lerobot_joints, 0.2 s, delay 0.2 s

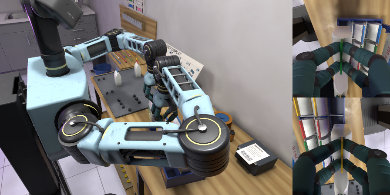R joints 106 46 -91 124 -75 92 91, 365 -123 273, 0 1 -100, -98 21 0, 0, tips 18 -5 130, 19 7 131, -19 7 131, -19 -6 130. L joints 96 22 -82 105 -82 98 72, 395 14 275, 0 0 -100, 98 -22 0, 0, tips 19 6 130, 19 -6 130, -19 -6 130, -19 6 130. Torso joints 781. Base. Camera 66 -602 768, 35 74 -57, 90 -43 -1
{"right_j1.pos": 105.8, "right_j2.pos": 46.2, "right_j3.pos": -91.3, "right_j4.pos": 124.3, "right_j5.pos": -75.2, "right_j6.pos": 91.9, "right_j7.pos": 90.5, "right_grip.pos": 0, "right_thumb_x.pos": 18.4, "right_thumb_y.pos": -5.0, "right_thumb_z.pos": 130.4, "right_index_x.pos": 18.6, "right_index_y.pos": 7.3, "right_index_z.pos": 131.0, "right_middle_x.pos": -18.6, "right_middle_y.pos": 6.9, "right_middle_z.pos": 130.5, "right_ring_x.pos": -18.6, "right_ring_y.pos": -5.5, "right_ring_z.pos": 130.1, "left_j1.pos": 95.9, "left_j2.pos": 21.9, "left_j3.pos": -82.3, "left_j4.pos": 105.2, "left_j5.pos": -82.3, "left_j6.pos": 98.0, "left_j7.pos": 71.8, "left_grip.pos": 0, "left_thumb_x.pos": 18.5, "left_thumb_y.pos": 6.5, "left_thumb_z.pos": 129.6, "left_index_x.pos": 18.6, "left_index_y.pos": -5.9, "left_index_z.pos": 130.2, "left_middle_x.pos": -18.6, "left_middle_y.pos": -6.1, "left_middle_z.pos": 130.0, "left_ring_x.pos": -18.6, "left_ring_y.pos": 6.3, "left_ring_z.pos": 129.8, "t1.pos": 780.8, "forward.pos": 0.0, "left.pos": 0.0, "turn_left.pos": 0.0}

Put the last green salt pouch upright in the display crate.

{"right_j1.pos": 105.9, "right_j2.pos": 45.9, "right_j3.pos": -91.2, "right_j4.pos": 124.1, "right_j5.pos": -75.1, "right_j6.pos": 92.0, "right_j7.pos": 90.8, "right_grip.pos": 0, "right_thumb_x.pos": 18.4, "right_thumb_y.pos": 18.9, "right_thumb_z.pos": 115.4, "right_index_x.pos": 18.6, "right_index_y.pos": -29.0, "right_index_z.pos": 103.3, "right_middle_x.pos": -18.6, "right_middle_y.pos": -27.8, "right_middle_z.pos": 104.6, "right_ring_x.pos": -18.6, "right_ring_y.pos": 26.4, "right_ring_z.pos": 106.1, "left_j1.pos": 95.9, "left_j2.pos": 22.2, "left_j3.pos": -82.1, "left_j4.pos": 105.5, "left_j5.pos": -82.2, "left_j6.pos": 98.0, "left_j7.pos": 71.8, "left_grip.pos": 0, "left_thumb_x.pos": 18.5, "left_thumb_y.pos": -14.1, "left_thumb_z.pos": 117.6, "left_index_x.pos": 18.6, "left_index_y.pos": 27.2, "left_index_z.pos": 104.7, "left_middle_x.pos": -18.6, "left_middle_y.pos": 26.9, "left_middle_z.pos": 106.0, "left_ring_x.pos": -18.6, "left_ring_y.pos": -25.8, "left_ring_z.pos": 105.4, "t1.pos": 781.0, "forward.pos": -0.1, "left.pos": -63.1, "turn_left.pos": -0.1}
